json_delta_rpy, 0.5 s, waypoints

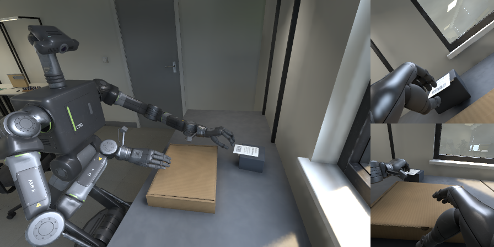R 404 -5 100, 39 52 -76, 92 -25 30, 96, tips 15 -12 123, 21 106 124, 4 107 126, -13 107 122, -28 105 102. L 724 156 91, 71 -13 -70, -69 13 -72, 21, tips 15 -29 125, 21 -65 126, 4 -65 126, -13 -65 122, -28 -68 109. Base. Camera 684 -626 611, -20 87 -45, 98 19 -7

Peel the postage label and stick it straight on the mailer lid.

{"right": {"position": {"x": 0.1, "y": 0.1, "z": -0.1}, "thumb": {"thumb_x": 0.4, "thumb_y": 0.7, "thumb_z": 0.8}, "index": {"index_x": -0.1, "index_y": 0.1, "index_z": -0.4}, "ring": {"ring_x": -0.3, "ring_y": -0.3, "ring_z": 0.2}, "little": {"little_x": 0.1, "little_y": 0.1, "little_z": 0.1}}, "left": {"position": {"x": 25.0, "y": -4.8, "z": -12.8}, "grip": 0.21, "thumb": {"thumb_x": 0.1, "thumb_y": 0.0, "thumb_z": 0.0}, "index": {"index_x": 0.0, "index_y": 0.1, "index_z": -0.4}, "middle": {"middle_x": 0.0, "middle_y": 0.1, "middle_z": 0.0}, "ring": {"ring_x": 0.0, "ring_y": 0.1, "ring_z": 0.0}, "little": {"little_x": 0.1, "little_y": 0.2, "little_z": 0.0}}, "base": {"forward": 0.0, "left": -0.1, "turn_left": 0.0}}
